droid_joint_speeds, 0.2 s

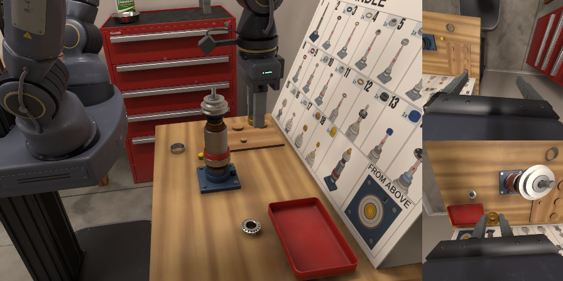R joints 5 24 -1 90 -22 65 2, 483 -306 205, 0 0 -100, -2 100 0, 28. L joints -14 17 3 83 -20 86 20, 452 184 342, 0 0 -100, 0 100 0, 110. Torso joints 504. Base. Camera 337 -831 481, 9 85 -52, 99 -14 -5

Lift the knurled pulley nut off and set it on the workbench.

[0.16, 0.36, -0.06, 0.26, -0.09, -0.62, -0.09, 1.00, 0.00, 0.00, 0.00, 0.00, 0.00, 0.00, 0.00, 0.00, 0.000, 0.000, 0.000, 0.00]
